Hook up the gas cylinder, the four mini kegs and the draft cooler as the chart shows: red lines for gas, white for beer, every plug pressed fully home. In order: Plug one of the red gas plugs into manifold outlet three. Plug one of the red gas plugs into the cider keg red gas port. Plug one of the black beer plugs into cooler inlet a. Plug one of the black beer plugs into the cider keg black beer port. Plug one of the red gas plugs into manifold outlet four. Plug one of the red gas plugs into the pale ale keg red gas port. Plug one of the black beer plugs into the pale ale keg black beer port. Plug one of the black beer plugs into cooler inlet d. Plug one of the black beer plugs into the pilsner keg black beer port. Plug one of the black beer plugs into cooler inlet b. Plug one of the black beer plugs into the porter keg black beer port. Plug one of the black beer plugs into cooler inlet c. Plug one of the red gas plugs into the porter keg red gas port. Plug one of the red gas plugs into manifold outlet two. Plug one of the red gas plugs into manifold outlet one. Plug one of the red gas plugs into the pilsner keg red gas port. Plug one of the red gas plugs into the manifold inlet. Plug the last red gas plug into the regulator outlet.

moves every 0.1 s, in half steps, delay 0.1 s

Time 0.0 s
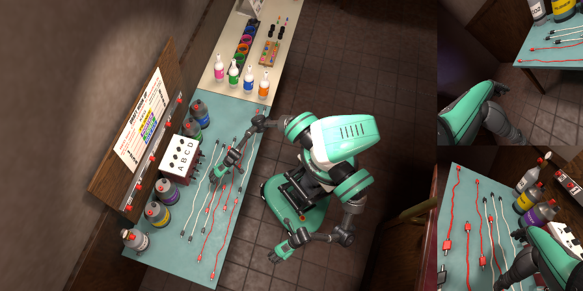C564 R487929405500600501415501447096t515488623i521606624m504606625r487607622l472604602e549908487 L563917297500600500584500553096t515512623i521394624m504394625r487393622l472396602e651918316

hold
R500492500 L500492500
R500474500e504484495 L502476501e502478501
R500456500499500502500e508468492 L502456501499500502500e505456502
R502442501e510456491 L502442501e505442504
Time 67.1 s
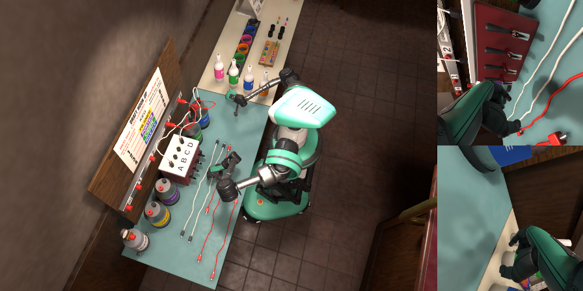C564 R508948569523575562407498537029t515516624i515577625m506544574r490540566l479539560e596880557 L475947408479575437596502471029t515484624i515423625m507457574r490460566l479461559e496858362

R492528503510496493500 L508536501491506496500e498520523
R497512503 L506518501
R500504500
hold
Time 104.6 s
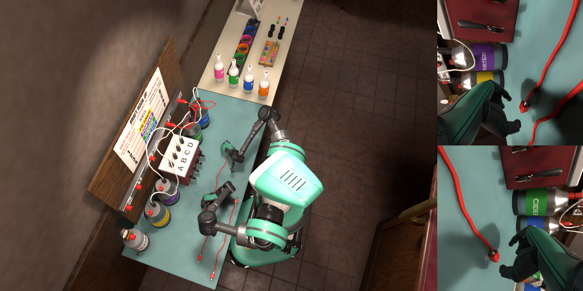C564 R500955472526571566407499537028t515517625i515577625m506543574r490541566l479539559e557864476 L465956364477571433594498466028t515483624i515424625m507456575r490460566l479461560e472871324

R509530500t500505500i500496500 L498528499t499496500i500505500
R503520499t500504500i500496500 L500522500i500505500e508522497
R503514499t500504500 L500514500t500497500i500505500e506520492
Rt500505500i500496500 Lt500496500i500506500
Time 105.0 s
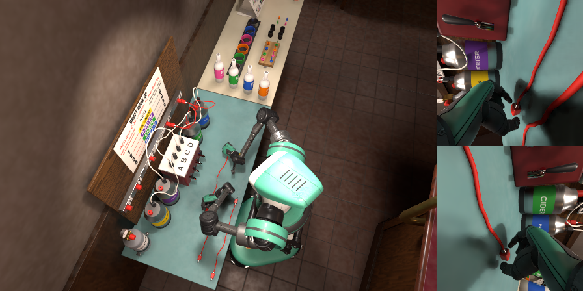C564 R502961471527570566407500537019t515523625i516571625m507543574r490541566l479539559e555867475 L465962364479571433595498468020t515478624i515430626m507456575r490460566l479461560e474875325

Rt499505500 Li500506500
Rt499505500i499496500 Lt500496500i500506500
Rt500505500i500496500 L500500500500498500500t500496500i500506500
Rt500505500i500496500 Lt500496500i501506500
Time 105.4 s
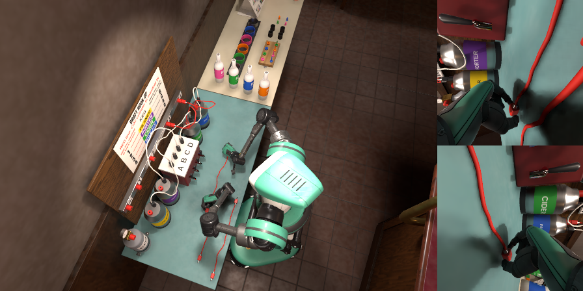C564 R502962471527570566407500537012t515529625i515568625m507543574r490541566l479539559e555868474 L465963364479571433595498468013t515474624i515437626m507456575r490460566l479461560e474877324

Rt500505500i500496500 Lt500496500i501506500
Rt500503500i500496500 Lt500494499i501508498m500500499
R498496499t501507497i501494498 L503496499502500501500t502480494i504521491m500500497r500500497l500500498
R499480493500498500500t502521492i503480493m500500498r500500498l500501498 L505482502506498501500t504467486i507532482
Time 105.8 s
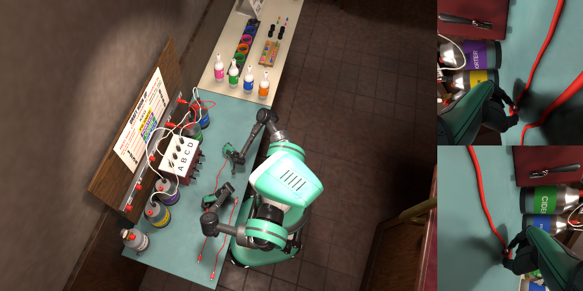C564 R502962471527570566407500537007t515532625i515565626m507543574r490541566l479539559e555868474 L465963364479571433595498469009t515472625i516441626m507456574r490460566l479461560e474877324

R498458486501492498500t504533484i506469485m500500497r500500497l501500497e523490508 L506462507511496500500t505463483i507534480m500500497l501500497
R489430475502486495500t504535482i506466483 L501440507519492502500t505462482i505535480m500500497r500500497l501499497
R479412469503480493500t505535483i507466483m500500497r500500497l501501497 L495426506524490504500t506463483m500500497
R464402462504474491500m500500497r500500497l501501498 L483422499529488504500m500500497r500500497l500500498e472450455
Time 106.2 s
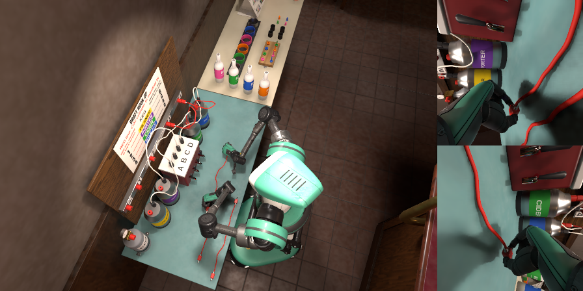C564 R502955469525569568406502533003t515535624i515563625m507543572r490541563l479539557e558865476 L466957365480576438596501471006t514471624i516443625m507456571r490460563l479461557e472874321

R455402458505470489500m500500497l500500498 L471428491531486503500i507536480m500500497r500500497l500500498e473444448
R449402457505468489500m500500497r500500497l500500498 L464432488533486504500e476448441
R449402457505468489500 L464434486533486504500m500500497r500499497l500499498e483460435
R451402458505468489500m500500497r500501497l500501498 L466434487531486503500e488466433
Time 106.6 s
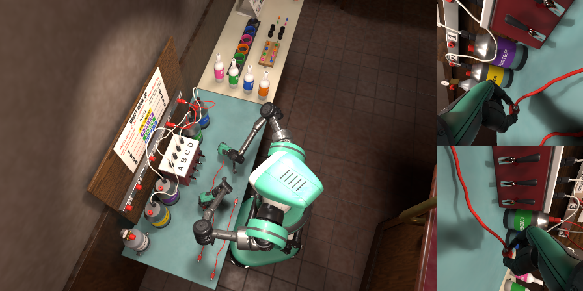C564 R493935461515566574401507513003t515535624i515563625m507543568r490541560l479540554e560858478 L461942365483587454598509481006t514470624i516442626m507456567r491460560l479460554e467864311

R449400457505468489500 L466434487531486503500t507464483m500500497l500499498e494468434
R449400457505468489500m500500497r500501498l500501498 L466436487531486503500r499499498e497468433
R449400457505468489500 L464436486533486504500
R451402458505466489500 L467438485533486504500m500499498r499499499l500499499
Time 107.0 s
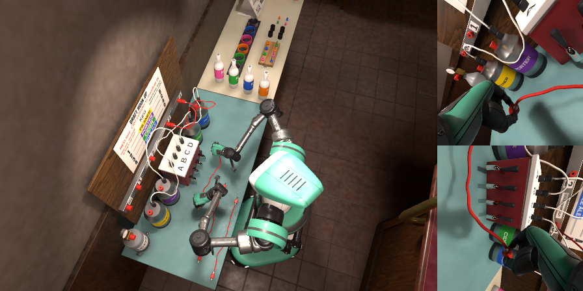C564 R482915453503563578402515491003t515535624i515563625m507544565r490542557l479541552e557851478 L454929363484595473599515494006t514470624i516442626m507456564r490459557l478459552e465857297

R450400460505468489500m500501499r499501499l500501499 L466436487533486504500
R448402459505468489500e475456493 L466436487531486503500r500498499
R445406456503468488500e466452487 L466436487531486503500
R439414451503466488500 L466438487532486506500
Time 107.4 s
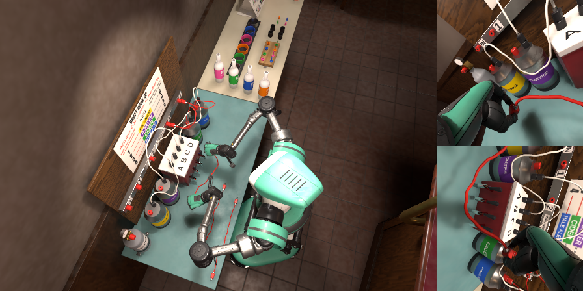C564 R471895444490560579408524470004t515535624i515563625m507544563r490542556l478542551e552844477 L447917361483598494598517507006t514470624i516442626m507455562r490458556l478458551e467853284

R433422444505466489500 L465440489532486506500
R427434439505466489500 L465442491533486504500
R422444434505466489500 L462442492533486504500
R416458432503464488500e431470454 L460444495533486504500
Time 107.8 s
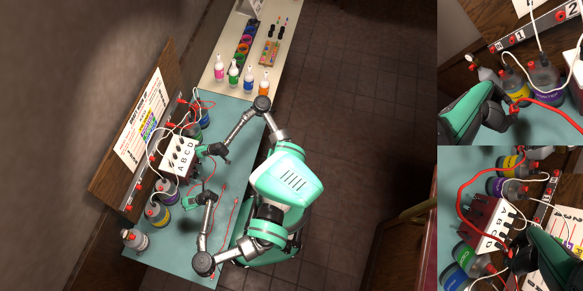C564 R458879433476559577419532450004t515535624i515563625m507544563r490542556l478542551e542836472 L440904360480597514596517521006t514470624i516442626m507455562r490457556l478458551e470850274

R414470429503464488500 L460448502533488504500
R414482429505466489500 L456458511533486504500t508464483
R413490426504468491500 L450468519533486504500
R409494429504468491500 L444482528533486504500
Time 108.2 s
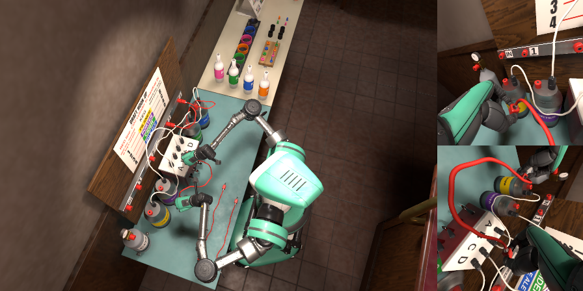C564 R440872419464560571437541434004t515535624i515563625m507544563r490542556l478542551e528831462 L431894361475591534593513534006t514470624i516442626m507455562r490457556l478458551e472850268

R407498434502466490500 L440494532533488504500
R400500453502468490500 L436506531533488504500
R399504477504470491500e450512431 L436512526531488505500e493516516
R409508503503474493500e462512443 L443516520527488503500
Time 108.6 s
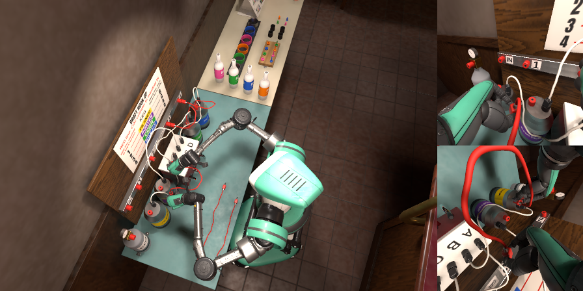C564 R421871405453562563457546423004t515535624i515563625m507544563r490542556l478542551e514832448 L419892368469580551589506544006t515470624i516442626m507455562r490457556l478458551e471853271

R427508520502480496500 L452514518523490503500
R449506526501488498500 L467510514516494503500
R467506520503492499500 L481506509510496502500
R483502510 L491502505506498501500t504463483i508538479
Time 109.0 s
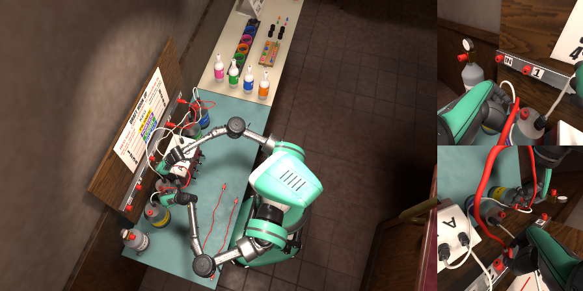C564 R405873407447563557470549418004t515535624i515563625m507544563r490542556l478542551e508835438 L408895372464571561586500551006t516470624i516442626m507455562r490457556l478458551e470856274

hold
hold
hold
R501500503 Lt505463483i508539478
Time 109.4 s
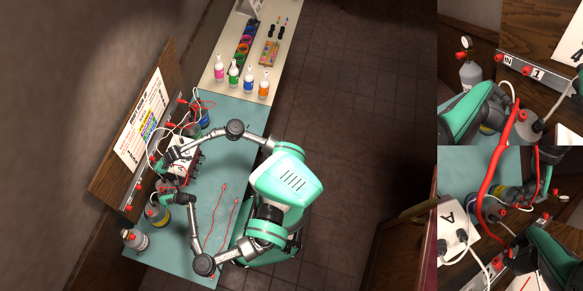C564 R402873408446563557472550418004t515535624i515563625m507544563r490542556l478542551e507836436 L407895372463569562586499552006t514469624i516441626m507455562r490457556l478458551e470857274

hold
hold
R502500501
hold
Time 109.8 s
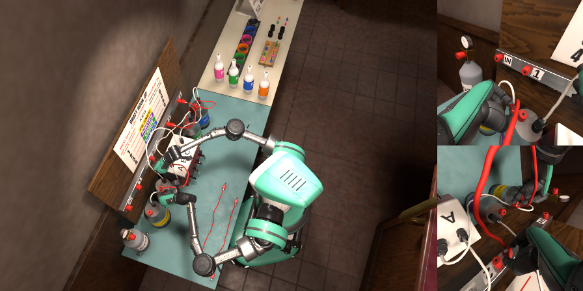C564 R403873408446563557472550418004t515535624i515563625m507544563r490542556l478542551e507836436 L407895372463569562586499552006t512469624i516441626m507455562r490457556l478458551e470857274

hold
L500498500
hold
hold
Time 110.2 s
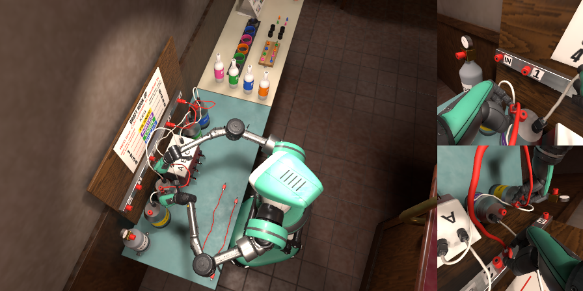C564 R403874408446563557472550418004t515535624i515563625m507544563r490542556l478542551e507836436 L407895372463569562586499552005t509468623i516441626m507455562r490457556l478458551e470857274

hold
hold
hold
hold
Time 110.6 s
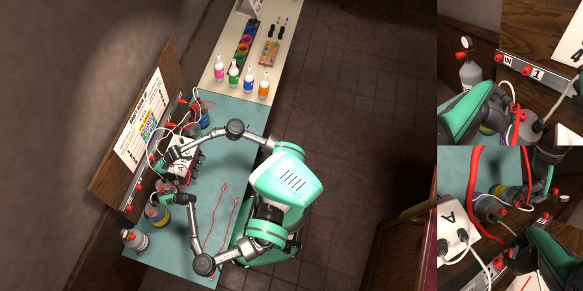C564 R403874408446563557472550418004t515535624i515563625m507544563r490542556l478542551e507836436 L407895372463569562586499552005t508468623i516442626m507455562r490457556l478458551e470857274

hold
hold
hold
hold
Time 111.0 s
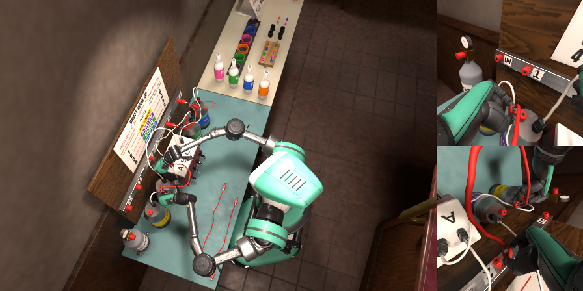C564 R403874408446563557472550418004t515535624i515563625m507544563r490542556l478542551e507836436 L407895372463569562586499552005t508468623i517442626m507455562r490457556l478458551e470857274

hold
hold
hold
hold
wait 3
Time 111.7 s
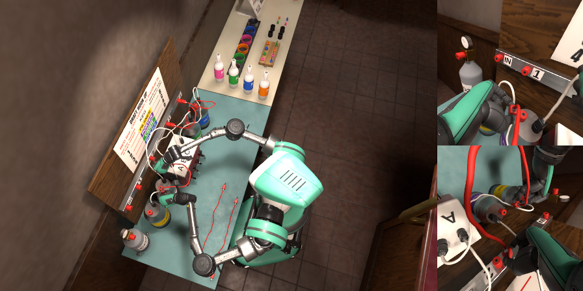C564 R403874408446563557472550418004t515535624i515563625m507544563r490542556l478542551e507836436 L407895372463569562586499552005t507468623i517442626m507455562r490457556l478458551e470857274

hold
hold
hold
hold
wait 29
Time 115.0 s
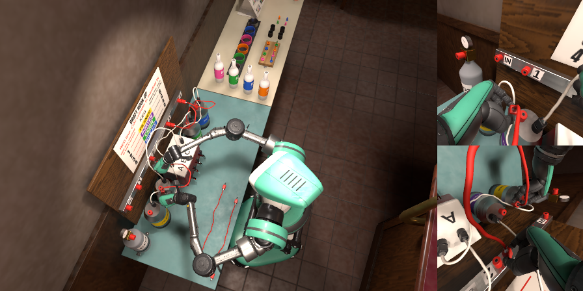C564 R403874408446563557472550418004t515535624i515563625m507545563r490543556l478542551e507836436 L407895372463569562586499552005t507468623i517442626m507455562r490457556l478458551e470857274

hold
Rt505533483i507466482m500501499r500501500
hold
hold
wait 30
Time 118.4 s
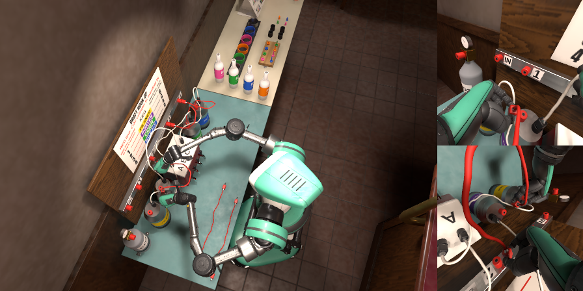C564 R403874408446563557472550418005t515534624i515563624m507545562r490543556l478542551e507836436 L407895372463569562586499552005t507468623i517442626m507455562r490457556l478458551e470857274

hold
hold
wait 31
Rt506534484
hold
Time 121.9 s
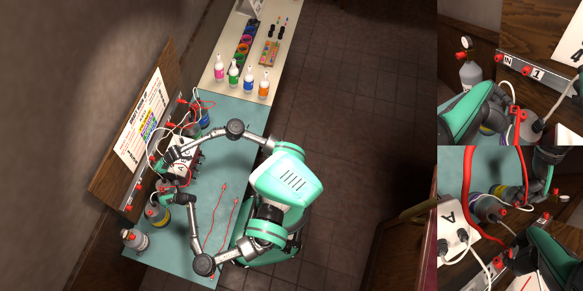C564 R403874408446563557472550418005t515534624i515563624m507545562r490543556l478542551e507836436 L407895372463569562586499552005t506468623i517442626m507455562r490457556l478458551e470857274

hold
hold
hold
hold
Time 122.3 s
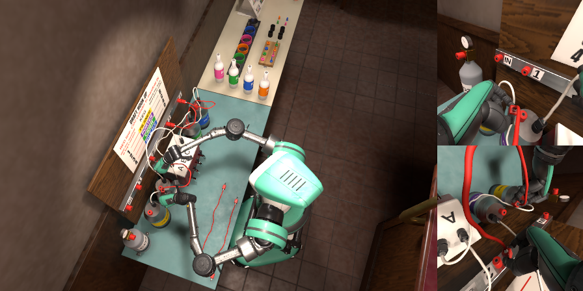C564 R403874408446563557472550418005t516534624i515562624m507545562r490543556l478542551e507836436 L407895372463569562586499552005t506468623i517442626m507455562r490457556l478458551e470857274

hold
hold
hold
hold
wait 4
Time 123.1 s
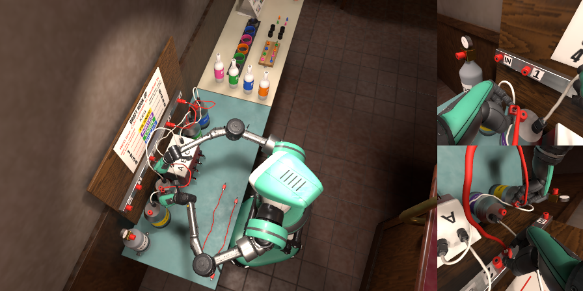C564 R403874408446563557472550418005t516534624i515562624m507545562r490543556l478542551e507836436 L407895372463569562586499552005t506468623i517442626m507455562r490457556l478458551e470857274

hold
hold
hold
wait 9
Rt503535483
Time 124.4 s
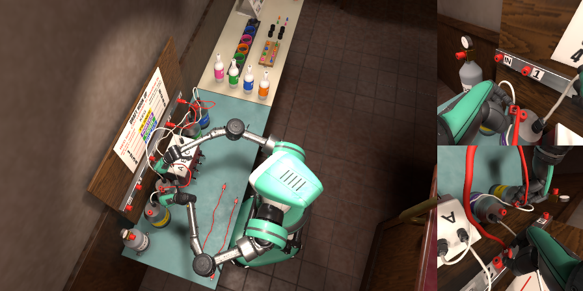C564 R403874408446563557472550418005t516534624i515562624m507545562r490543556l478542551e507836436 L407895372463569562586499552004t506468623i517442626m507455562r490457556l478458551e470857274

hold
hold
hold
hold
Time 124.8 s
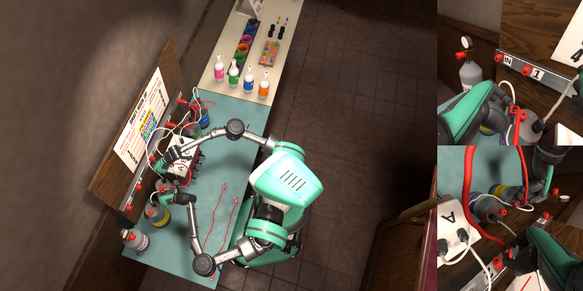C564 R403874408446563557472550418005t515534624i515562624m507545562r490543556l478542551e507836436 L407895372463569562586499552004t506468623i517442626m507455562r490457556l478458551e470857274

hold
hold
hold
hold
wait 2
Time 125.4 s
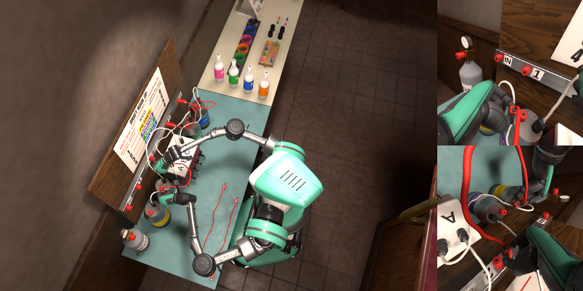C564 R403874408446563557472550418005t515534624i515562624m507545562r490543556l478542551e507836436 L407895372463569562586499552004t506468623i517442626m507455562r490457556l478458551e470857274

hold
hold
hold
hold
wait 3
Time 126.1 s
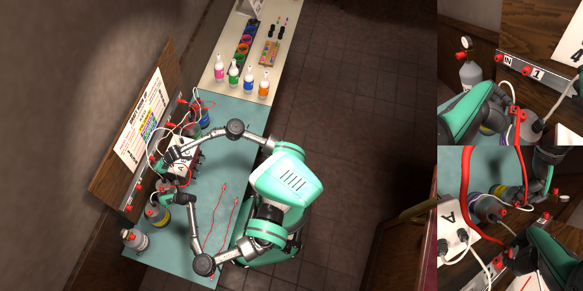C564 R403874408446563557472550418005t515534624i515562624m507545562r490543556l478542551e507836436 L407895372463569562586499552004t506468623i517442626m507455562r490457556l478458551e470857274

hold
hold
hold
hold
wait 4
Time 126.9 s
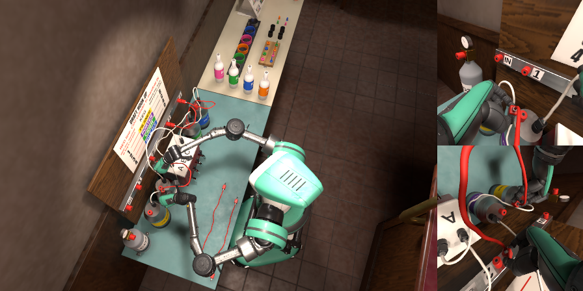C564 R403874408446563557472550418005t514534624i516562624m507545562r490543556l478542551e507836436 L407895372463569562586499552004t506468623i517442626m507455562r490457556l478458551e470857274

hold
hold
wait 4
Rt507535483i507467483
hold
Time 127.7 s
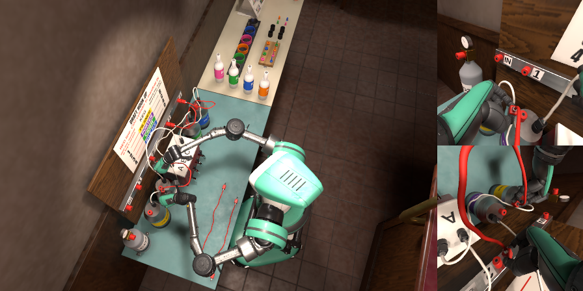C564 R403874408446563557472550418005t514534624i516562624m507545562r490543556l478542551e507836436 L407895372463569562586499552004t506468623i517442626m507455562r490457556l478458551e470857274

hold
hold
hold
hold
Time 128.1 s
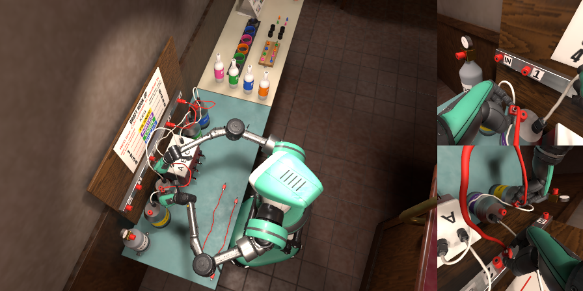C564 R403874408446563557472550418005t515534624i515562624m507545562r490543556l478542551e507836436 L407895372463569562586499552004t506468623i517442626m507455562r490457556l478458551e470857274

hold
hold
hold
hold
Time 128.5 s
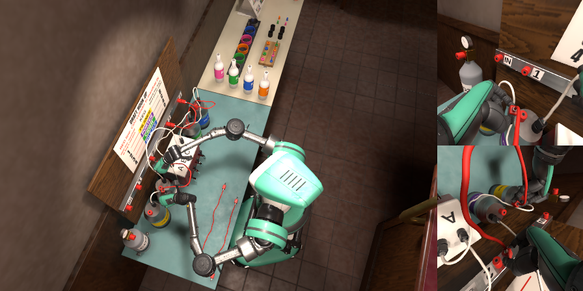C564 R403874408446563557472550418005t515534624i515562624m507545562r490543556l478542551e507836436 L407895372463569562586499552004t506468623i517442626m507455562r490457556l478458551e470857274

hold
hold
hold
hold
hold
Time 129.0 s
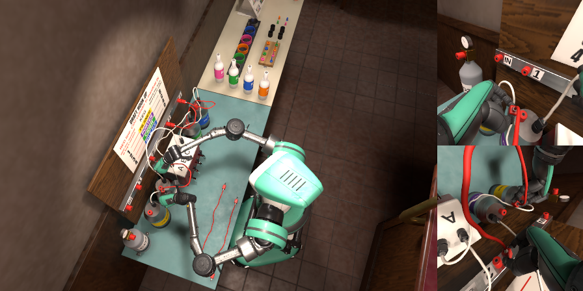C564 R403874408446563557472550418005t516534624i515562624m507545562r490543556l478542551e507836436 L407895372463569562586499552004t506468623i517442626m507455562r490457556l478458551e470857274

hold
hold
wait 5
Rt504535483
hold
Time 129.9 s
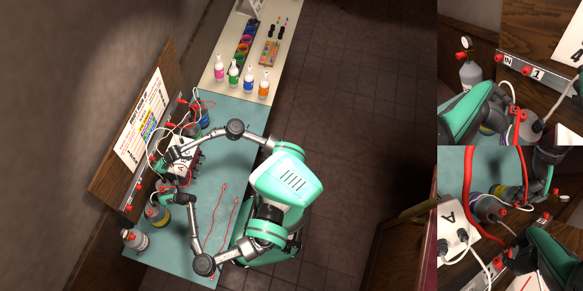C564 R403874408446563557472550418005t516534624i515562624m507545562r490543556l478542551e507836436 L407895372463569562586499552004t506468623i517442626m507455562r490457556l478458551e470857274

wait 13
Rt503535483
hold
hold
hold
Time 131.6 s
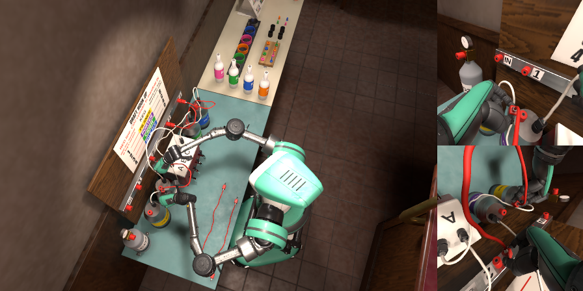C564 R403874408446563557472550418005t515534624i515562624m507545562r490543556l478542551e507836436 L407895372463569562586499552004t506468623i517442626m507455562r490457556l478458551e470857274

hold
hold
hold
hold
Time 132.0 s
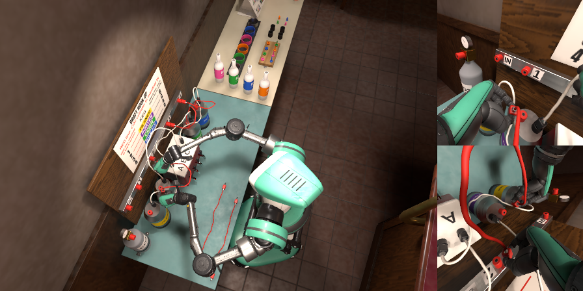C564 R403874408446563557472550418005t515534624i515562624m507545562r490543556l478542551e507836436 L407895372463569562586499552004t506468623i517442626m507455562r490457556l478458551e470857274

hold
hold
hold
hold
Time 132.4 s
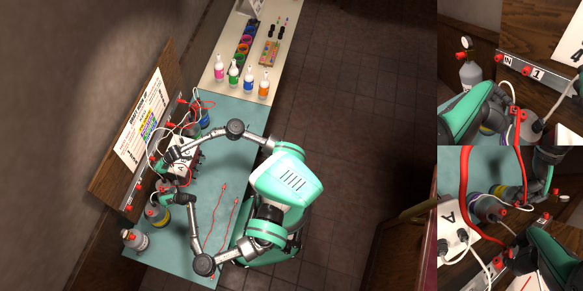C564 R403874408446563557472550418005t515534624i515562624m507545562r490543556l478542551e507836436 L407895372463569562586499552004t506468623i517442626m507455562r490457556l478458551e470857274

hold
hold
hold
hold
hold
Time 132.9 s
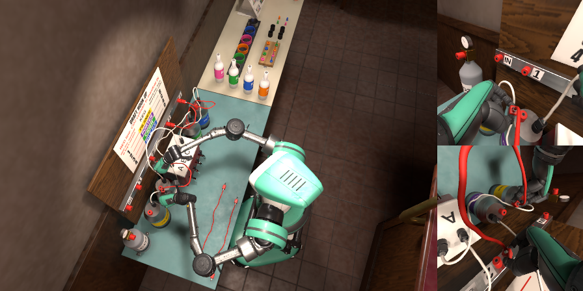C564 R403874408446563557472550418005t514534624i515562624m507545562r490543556l478542551e507836436 L407895372463569562586499552004t506468623i517443626m507455562r490457556l478458551e470857274

hold
hold
hold
hold
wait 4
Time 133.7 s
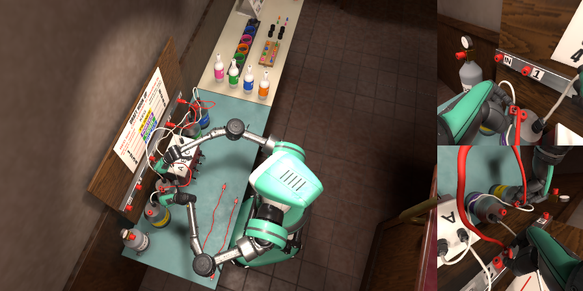C564 R403874408446563557472550418005t514534624i515562624m507545562r490543556l478542551e507836436 L407895372463569562586499552004t506468623i517443626m507455562r490457556l478458551e470857274

hold
hold
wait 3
Rt507535483i507467484
hold
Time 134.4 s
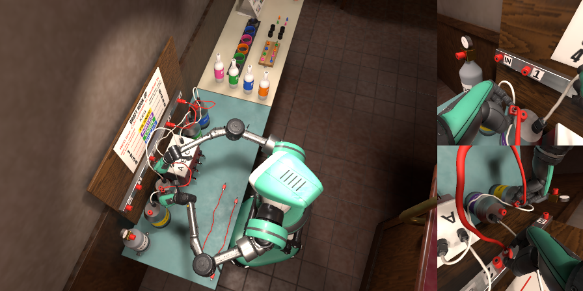C564 R403874408446563557472550418005t514534624i515562624m507545562r490543556l478542551e507836436 L407895372463569562586499552004t506468623i517443626m507455562r490457556l478458551e470857274

hold
hold
hold
hold
hold
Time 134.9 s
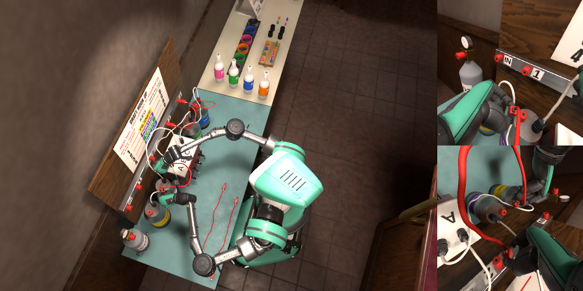C564 R403874408446563557472550418005t515534624i515562625m507545562r490543556l478542551e507836436 L407895372463569562586499552004t506468623i517443626m507455562r490457556l478458551e470857274

hold
hold
hold
hold
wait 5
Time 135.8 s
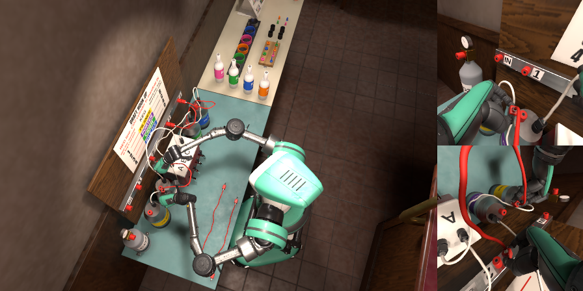C564 R403874408446563557472550418005t515534624i515562625m507545562r490543556l478542551e507836436 L407895372463569562586499552004t506468623i517443626m507455562r490457556l478458551e470857274

hold
hold
hold
hold
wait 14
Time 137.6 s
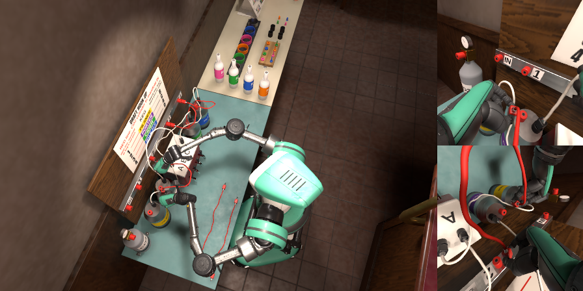C564 R403874408446563557472550418005t515534624i515562625m507545562r490543556l478542551e507836436 L407895372463569562586499552004t505468623i517443626m507455562r490457556l478458551e470857274

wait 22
Rt504535483i507467483
hold
hold
hold
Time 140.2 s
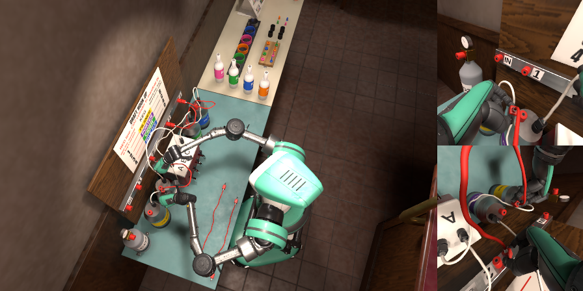C564 R403874408446563557472550418005t515534624i515562625m507545562r490543556l478542551e507836436 L407895372463569562586499552004t505468623i517443626m507455562r490457556l478458551e470857274

hold
hold
hold
hold
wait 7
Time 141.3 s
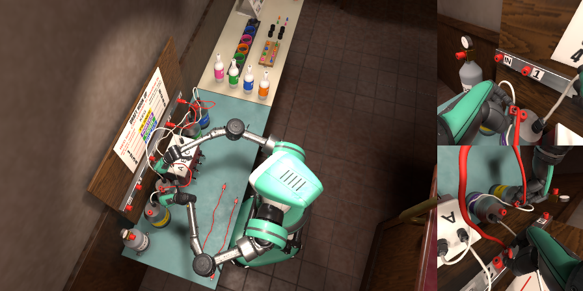C564 R403874408446563557472550418005t515534624i515562625m507545562r490543556l478542551e507836436 L407895372463569562586499552004t505468623i517443626m507455562r490457556l478458551e470857274

hold
hold
hold
hold
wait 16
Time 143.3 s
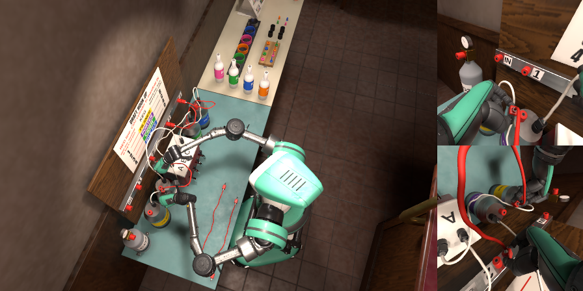C564 R403874408446563557472550418005t515534624i515562625m507545562r490543556l478542551e507836436 L407895372463569562586499552004t505468623i517443626m507455562r490457556l478458551e470857274

hold
hold
hold
hold
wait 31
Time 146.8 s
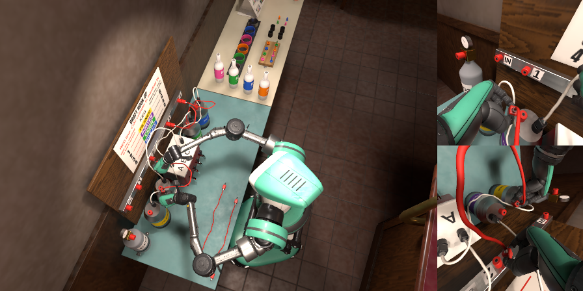C564 R403874408446563557472550418005t514534624i515562625m507545562r490543556l478542551e507836436 L407895372463569562586499552004t505468623i517443626m507455562r490457556l478458551e470857274

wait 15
R501500503t507535483
R502512510498500499500 L507494499502500496500
R505524518499502497500 L514488502502500490500
R505534524499502497500 L515484511504500486500
